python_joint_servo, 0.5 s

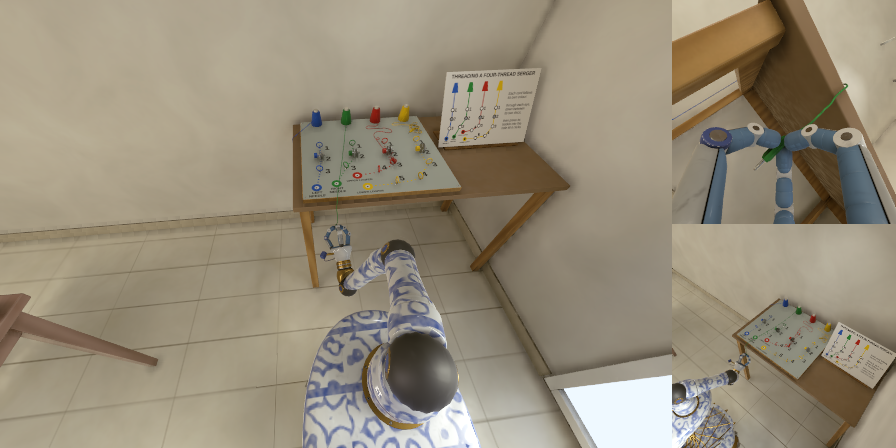R joints 17 110 26 76 -41 -109 34, 631 71 645, 89 9 46, -14 -89 44, 8, tips 0 -13 132, 8 5 130, -11 7 132. Torso joints 412. Base. Head -6 51. Camera 15 143 1430, 62 -7 -78, -11 -99 0
arm.servo_j([0.302, 1.919, 0.458, 1.329, -0.719, -1.898, 0.591])
arm.gripper.move(0.008)
arm.move_thumb(0.000, -0.013, 0.132)
arm.move_index(0.008, 0.005, 0.130)
arm.move_middle(-0.011, 0.007, 0.132)
torso.move(0.412)
base.move(0.000, 0.000, 0.000)
head.move(-0.113, 0.897)

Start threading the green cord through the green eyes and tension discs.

arm.servo_j([0.480, 1.708, 0.524, 1.868, -0.723, -1.872, 0.353])
arm.gripper.move(0.006)
arm.move_thumb(0.000, -0.012, 0.131)
arm.move_middle(-0.010, 0.004, 0.131)
head.move(-0.111, 0.897)
